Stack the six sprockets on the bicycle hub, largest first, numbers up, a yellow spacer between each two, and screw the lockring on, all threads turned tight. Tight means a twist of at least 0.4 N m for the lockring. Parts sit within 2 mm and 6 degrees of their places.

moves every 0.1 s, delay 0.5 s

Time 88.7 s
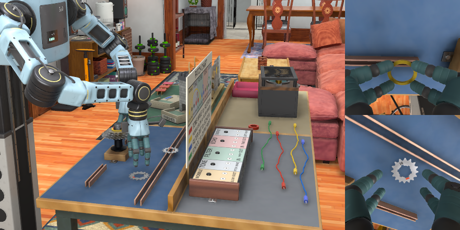C517 R471651626500600501524501403066t519459631i519541632m481541631r481459631e411581582 L457656707500600500477500403024t519520609i519480609m481480609r481520609e437585779

R499503500
R499511499499500500500
R499520499
R499526499
R499527500
R499523500
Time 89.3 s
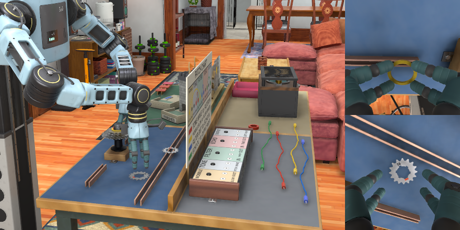C517 R471652626500600500519500402066t519459631i519541632m481541631r481459631e410582581 L457656707500600500477500403024t519520609i519480609m481480609r481520609e437585779

R499517500
hold
hold
hold
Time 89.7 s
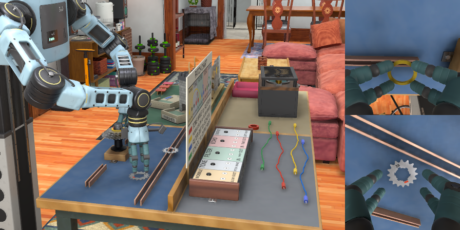C517 R471656625500600500519500402066t519459631i519541632m481541631r481459631e410583583 L457656707500600500477500403024t519520609i519480609m481480609r481520609e437585779

hold
Rt500504500i500496500m500495500r500505500
hold
Rt500504500
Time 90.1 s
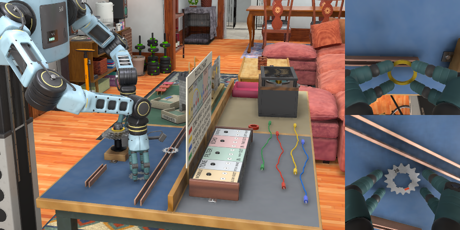C517 R471662625500600500519500402066t519459631i519541632m481541631r481459631e411585585 L457656707500600500477500403024t519520609i519480609m481480609r481520609e437585779

Rt500505500i500496500m500495500r500505500
Rt500505500i500496500m500495500r500505500
Rt500505500i500495500m500495500r500505500
Rt500505500i500495500m500495500r500505500
Rt500505500i500495500m500495500r500505500
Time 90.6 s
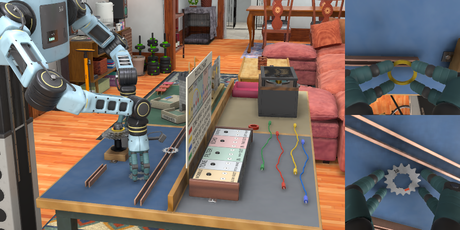C517 R471663625500600500519500402059t519462631i519538632m481537631r481463631e411585585 L457656707500600500477500403024t519520609i519480609m481480609r481520609e437585779

Rt500506500i500494500m500495500r500506500
Rt500506500i500494500m500495500r500506500
Rt500506500i500494500m500494500r500506500
Rt500501499i500497499m500499499r500506499
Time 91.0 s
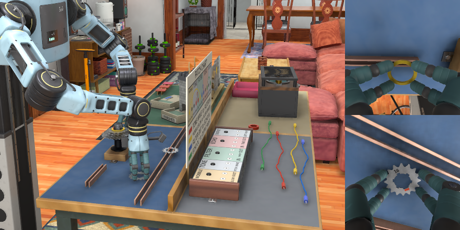C517 R471663625500600500519500402050t519468631i519534632m481532631r481468631e411585585 L457656707500600500477500403024t519520609i519480609m481480609r481520609e437585779

Rt500505498i500493498m500493498r500506498
Rt500510497i500485496m500485496r500514496
Rt500515496i500477493m500478494r500521493 Lt500495497m500506497
Ri500476493m500477493r500522493
hold
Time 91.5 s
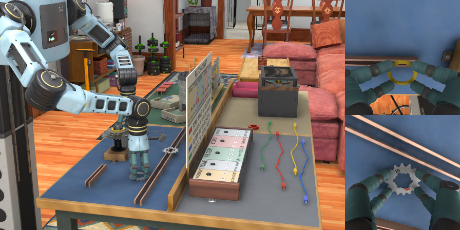C517 R471662625500600500519500402040t519473631i519530632m481530631r481473631e411585585 L457656707500600500477500403024t519520609i519480609m481480609r481520609e437585779

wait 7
R499500500
R499497500
R500491500
R500483500
R500476500
R499473500
R499475500
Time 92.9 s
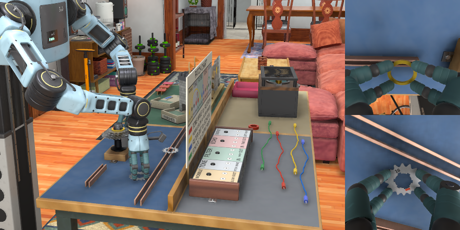C517 R471662625500600500519500402040t519473631i519530632m481530631r481473631e410585585 L457656707500600500477500403024t519520609i519480609m481479609r481520609e437585779

R499483500
hold
hold
hold
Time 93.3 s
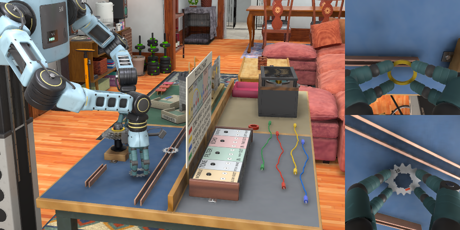C517 R471657625500600500519500402040t519473631i519530632m481529631r481473631e410583583 L457656707500600500477500403024t519520609i519480609m481479609r481520609e437585779

hold
R496491508500506500500
R492481516500511500500
R488469526500517500500
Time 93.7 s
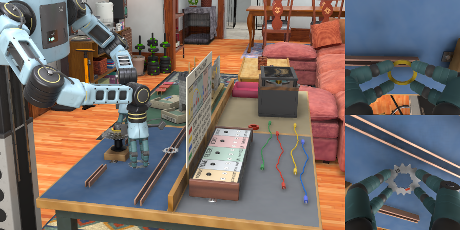C517 R471651625500600500519500402040t519473631i519530632m481529631r481473631e410581581 L457656707500600500477500403024t519520609i519480609m481479609r481520609e437585779

R484461532500521500500
R483457536500524501500e507501507
R481457539500525501500
R480462541500525501500
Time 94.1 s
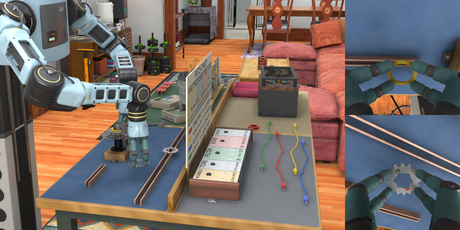C517 R471650626500600500517500401040t519473631i519530632m481529631r481473631e411581581 L457656707500600500477500403024t519520609i519480609m481479609r481520609e437585779

R479468544500525500500
R477477548500525500500
R476485551500526500500e517505526
R474493554501526501500e521500527
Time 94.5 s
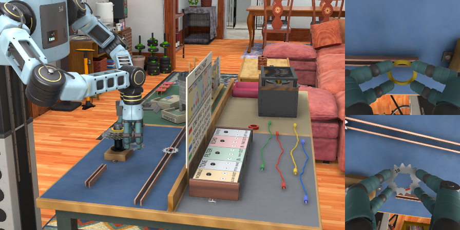C517 R466636637500600500491500400040t519473631i519530632m481529631r481473631e412581583 L457656707500600500477500403024t519520609i519480609m481479609r481520609e437585779

R474499554501525501500e522498528
R477507547501522501500
R482512536500517500500
R488512522500511500500
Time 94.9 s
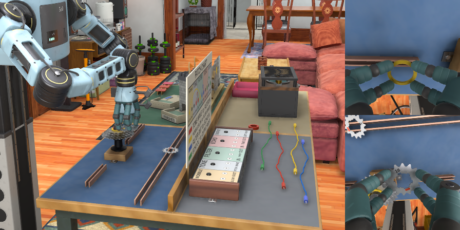C517 R459628652500600499464499407040t519473631i519530632m481529631r481473631e416584589 L457656707500600500477500403024t519520609i519480609m481479609r481520609e437585779

R493508511
hold
hold
hold
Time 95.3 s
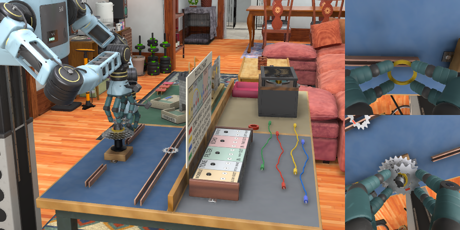C517 R452628667500600499442499418040t519473631i519530632m481529631r481473631e421585598 L457656708500600500477500403024t519520609i519480609m481479609r481520609e437585779

hold
R499506499
R499510499
R499513499
